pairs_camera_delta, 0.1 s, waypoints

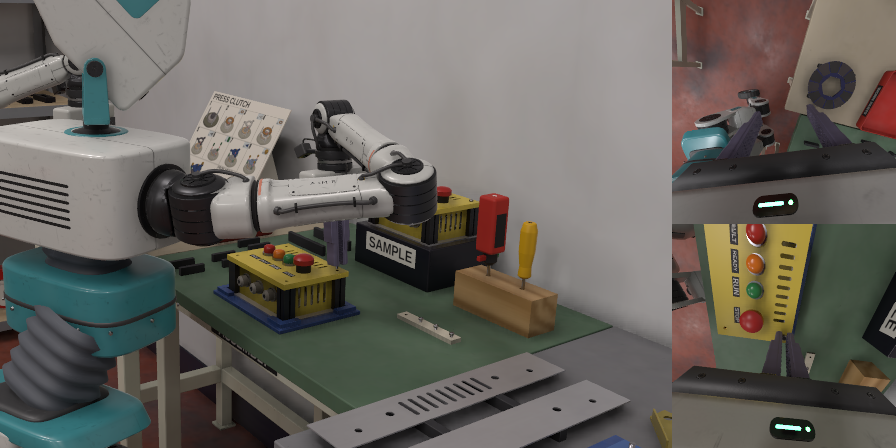R 2 63 1577, 3 98 19, 81 -14 58, 8. L -523 -84 1802, -3 96 27, 50 -22 84, 84. Base. Camera 598, 3 -96 -27

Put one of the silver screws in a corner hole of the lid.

R: position x=+0 y=+8 z=+3 rotation rx=+0.1 ry=-0.5 rz=+0.0 grip=-8 | L: position x=-1 y=+0 z=+0 rotation rx=-0.1 ry=+0.0 rz=+0.3 | base forward=+0 left=+0 turn_left=+0.0
